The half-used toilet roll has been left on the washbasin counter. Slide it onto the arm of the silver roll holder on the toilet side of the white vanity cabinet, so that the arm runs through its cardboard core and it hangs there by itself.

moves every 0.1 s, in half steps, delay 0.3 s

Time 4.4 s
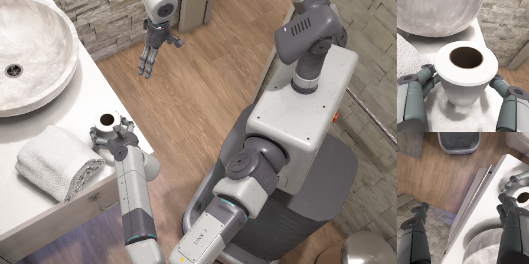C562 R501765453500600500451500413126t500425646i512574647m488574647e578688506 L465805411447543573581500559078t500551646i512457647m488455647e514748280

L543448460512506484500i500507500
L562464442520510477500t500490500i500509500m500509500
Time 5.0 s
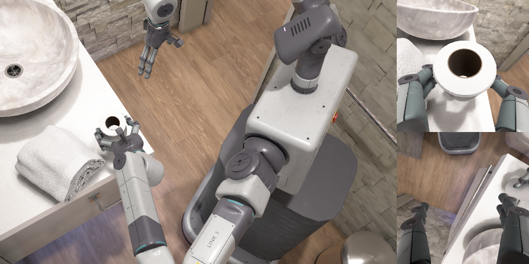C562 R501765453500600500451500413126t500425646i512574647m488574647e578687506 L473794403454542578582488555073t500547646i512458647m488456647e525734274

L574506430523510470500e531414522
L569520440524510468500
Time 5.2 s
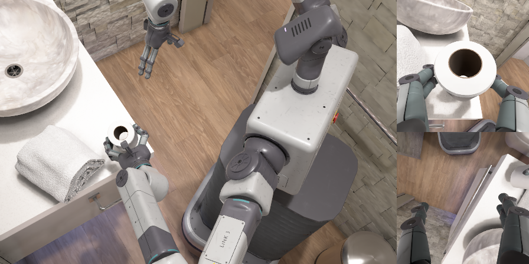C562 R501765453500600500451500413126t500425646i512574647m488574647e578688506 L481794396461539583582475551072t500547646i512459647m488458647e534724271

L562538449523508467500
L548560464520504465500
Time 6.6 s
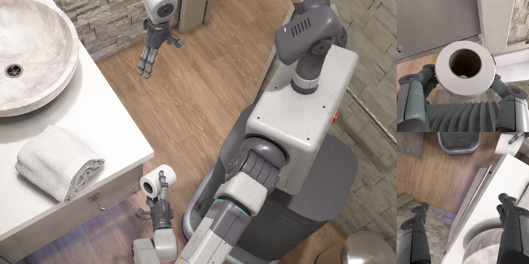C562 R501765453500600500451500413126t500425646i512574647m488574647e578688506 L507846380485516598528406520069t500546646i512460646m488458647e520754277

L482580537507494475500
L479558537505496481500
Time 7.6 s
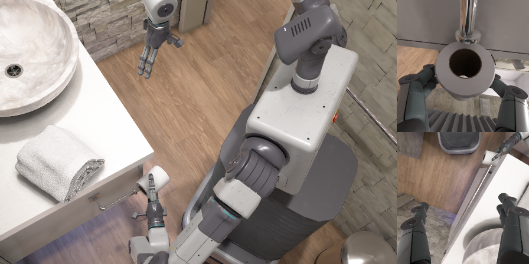C562 R501765453500600500451500413126t500425646i512574647m488574647e578688506 L502878391485510598494401509069t500546646i512460646m488458647e517786294

L494496501500512500500
L496498502500512500500
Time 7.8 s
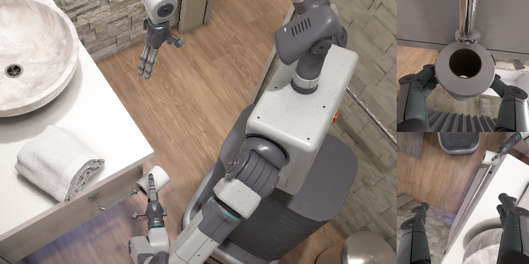C562 R501765453500600500451500413126t500425646i512574647m488574647e578688506 L502878391485510598494401509069t500546646i512460646m488458647e517786294

L493498502500512500500
L494498501501512498500
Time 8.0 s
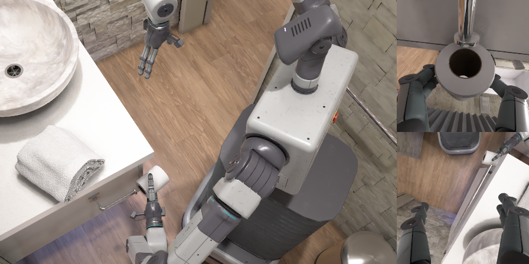C562 R501765453500600500451500413126t500425646i512574647m488574647e578688506 L502877391488510599494401509069t500546646i512460646m488458647e516786295

L493496500501512498500
L493498500500512500500
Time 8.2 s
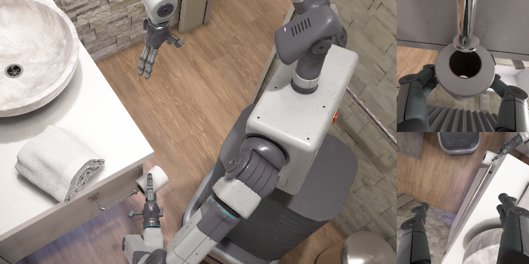C562 R501765453500600500451500413126t500425646i512574647m488574647e578688506 L501878391493510599494401509069t500546646i512460646m488458647e515785296

L486498495500512500500e478496519
L482496491500510500500e477494520
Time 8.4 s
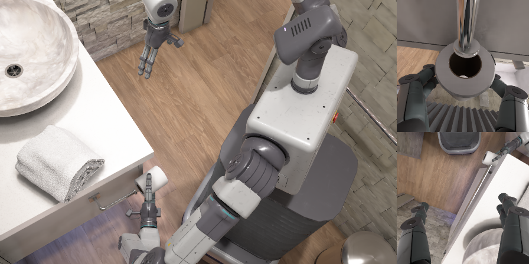C562 R501765453500600500451500413126t500425646i512574647m488574647e578688506 L500878391497509600494401509069t500546646i512460646m488458647e514785297

L474496485e479492517
L470496480e485494513
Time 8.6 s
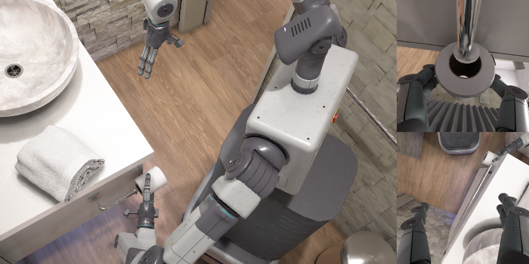C562 R501765453500600500451500413126t500425646i512574647m488574647e578688506 L499878391501509600495401509069t500546646i512460646m488458647e512785298

L458498470e483496515
L444496462e481496518
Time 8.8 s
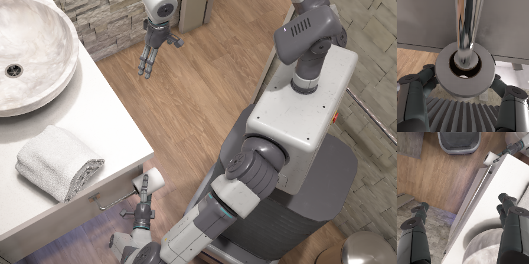C562 R501765453500600500451500413126t500425646i512574647m488574647e578688506 L497878390505509599495401509069t500546646i512460646m488458647e510784300

L436496456e484498521
L437496457e486502522
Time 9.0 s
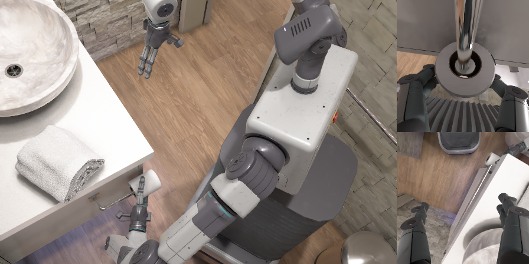C562 R501765453500600500451500413126t500425646i512574647m488574647e578688506 L493878387505509599495401509069t500546646i512460646m488458647e508783301

L439496458e485506526
L445498463e487512527
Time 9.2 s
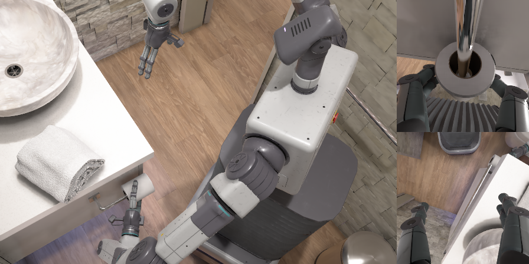C562 R501765453500600500451500413126t500425646i512574647m488574647e578688506 L487878383505509599495401509069t500546646i512460646m488458647e506783303

L463506476e494518528
L485514491e498526529
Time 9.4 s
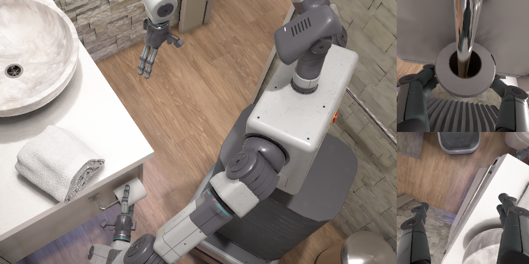C562 R501765453500600500451500413126t500425646i512574647m488574647e578687506 L480878378505509599495401509069t500546646i512460646m488458647e505782304

L498512496
hold
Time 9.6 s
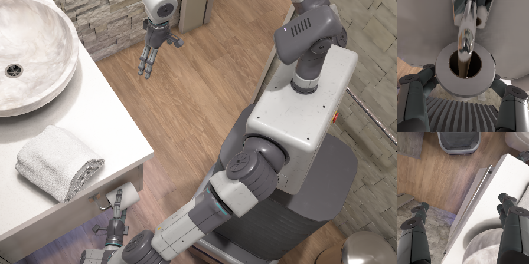C562 R501765453500600500451500413126t500425646i512574647m488574647e578687506 L474878374505509599495401509069t500546646i512460646m488458647e504783307

hold
hold
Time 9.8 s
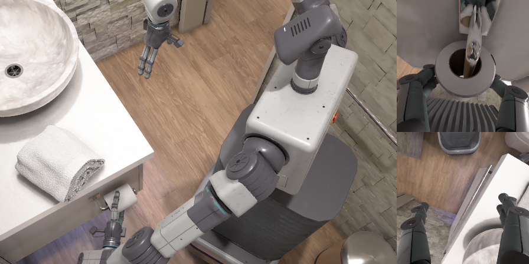C562 R501765453500600500451500413126t500425646i512574647m488574647e578688506 L473880374505509599495401509069t500546646i512460646m488458647e503785310

L502496501
hold
L500494503
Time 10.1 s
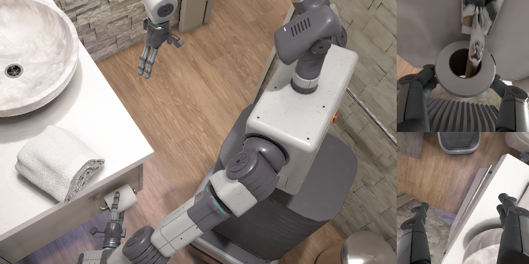C562 R501765453500600500451500413126t500425646i512574647m488574647e578687506 L473880374505509599495401509069t500546646i512460646m488458647e504786310

hold
hold
hold
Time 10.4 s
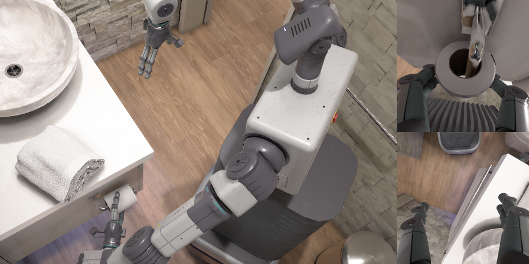C562 R501765453500600500451500413126t500425646i512574647m488574647e578687506 L473880374505509599495401509069t500546646i512460646m488458647e504786310

L503498500t500496500i500503500m500503500
L503500500t500501500i500501500m500501500
L502502501i500499500m500499500
L502502501t500502500i500498500m500498500
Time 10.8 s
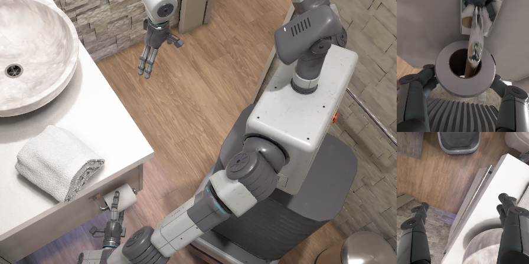C562 R501765453500600500451500413126t500425646i512574647m488574647e578687506 L473880374505509599495401509069t500546646i512460646m488458647e503786310

L503502502t500502500i500497500m500497500
L506500499t500503500i500497500m500497500
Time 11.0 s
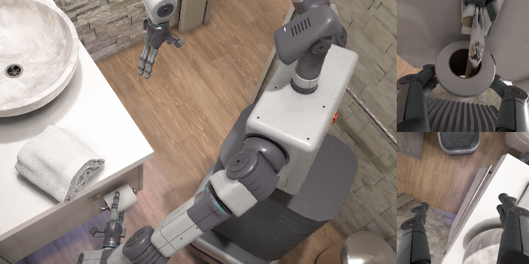C562 R501765453500600500451500413126t500425646i512574647m488574647e578687506 L473881374505509599495401509070t500546646i512459647m488458647e504786311

L515498484t500509500i500489500m500491500
L525492464t500515499i500485500m500486500
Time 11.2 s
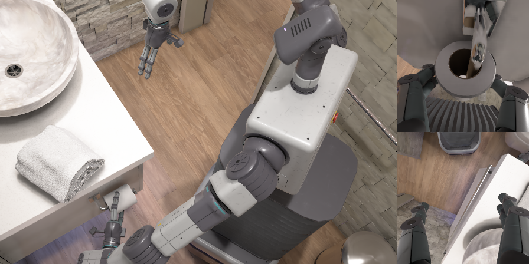C562 R501765453500600500451500413126t500425646i512574647m488574647e578687506 L473881374505509599495401509073t500548646i512458647m488457647e504787311

L537488445t500515500i500481500m500482500
L546480434t500518500i500481500m500481500
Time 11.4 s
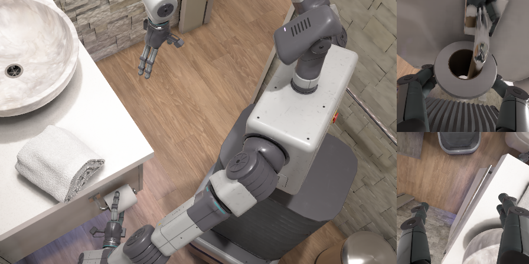C562 R501765453500600500451500413126t500425646i512574647m488574647e578687506 L473882374505509599495401509076t500549646i512457647m488455647e504787312

L551470431m500483499
L548464434t500508500i500489500
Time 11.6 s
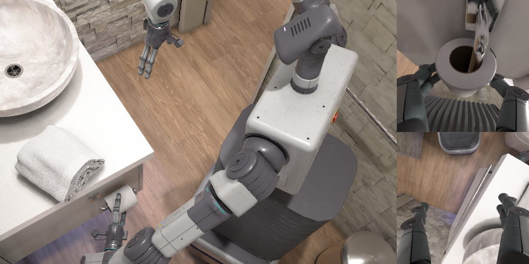C562 R501765453500600500451500413126t500425646i512574647m488574647e578687506 L475881370505509599495401510090t500556646i512449647m488449647e505786309

L540466445t500504500i500494500
L529474462
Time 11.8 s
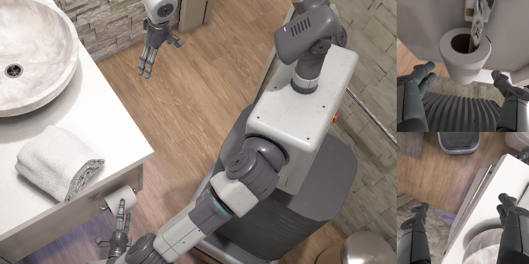C562 R501765453500600500451500413126t500425646i512574647m488574647e578687506 L480880364504509599495401510112t500566646i512437647m488437647e506784304

L516484482
L506492495
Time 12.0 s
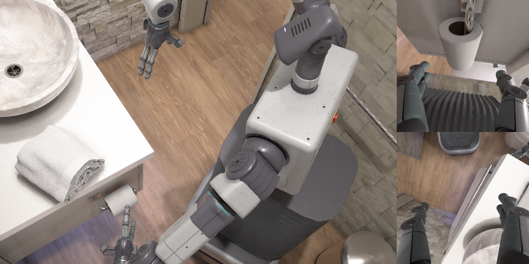C562 R501765453500600500451500413126t500425646i512574647m488574647e578687506 L485876357504509599495401510126t500574646i512430647m488428646e508779298

hold
hold
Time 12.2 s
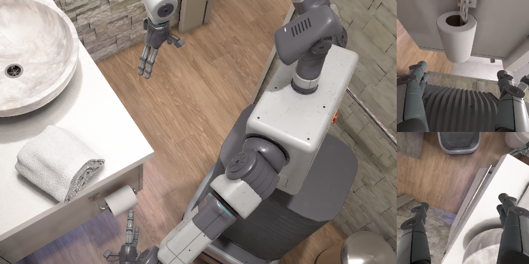C562 R501765453500600500451500413126t500425646i512574647m488574647e578688506 L488874352504510599495401510126t500576646i512426647m488426646e509776295

hold
hold
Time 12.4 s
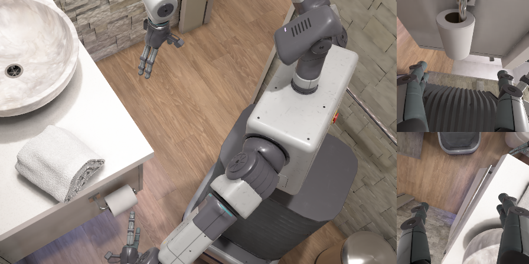C562 R501765453500600500451500413126t500425646i512574647m488574647e578688506 L489873351505509599495401510126t500576646i512426647m488426646e509776294

hold
hold
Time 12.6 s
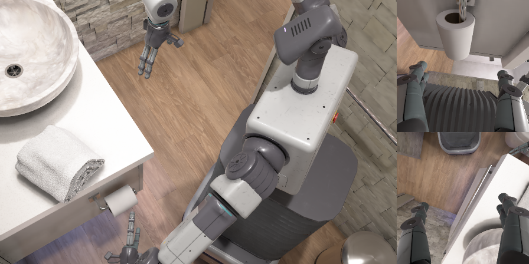C562 R501765453500600500451500413126t500425646i512574647m488574647e578688506 L489873351505509599495401510126t500576646i512426647m488426646e509776294

hold
hold
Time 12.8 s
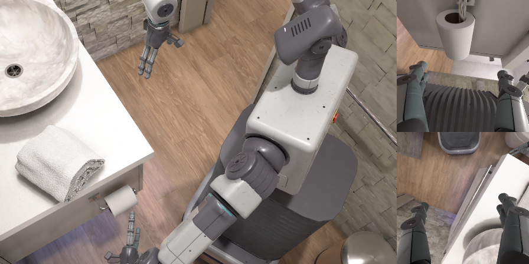C562 R501765453500600500451500413126t500425646i512574647m488574647e578688506 L489873351505509599495401509126t500576646i512426647m488426646e509776294

hold
hold
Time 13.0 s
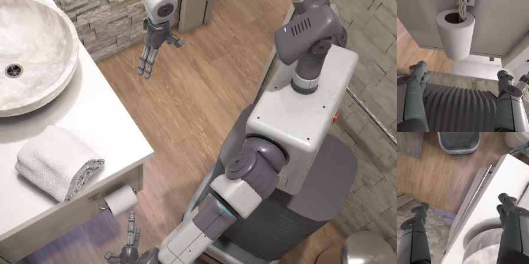C562 R501765453500600500451500413126t500425646i512574647m488574647e578688506 L489873351505509599495401509126t500576646i512426647m488426646e509776294

hold
hold
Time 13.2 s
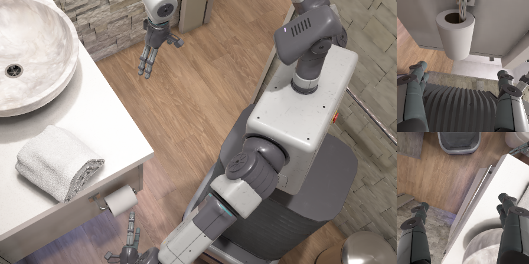C562 R501765453500600500451500413126t500425646i512574647m488574647e578688506 L489873351505509599495401509126t500576646i512426647m488426646e509776295

hold
hold
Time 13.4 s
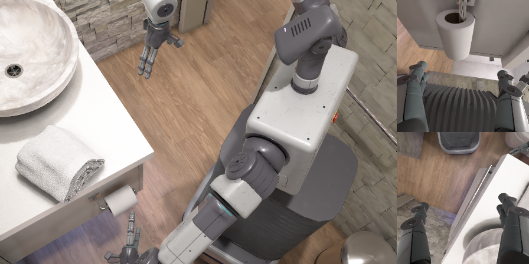C562 R501765453500600500451500413126t500425646i512574647m488574647e578688506 L489873351505509599495401509126t500576646i512426647m488426646e509776295

done
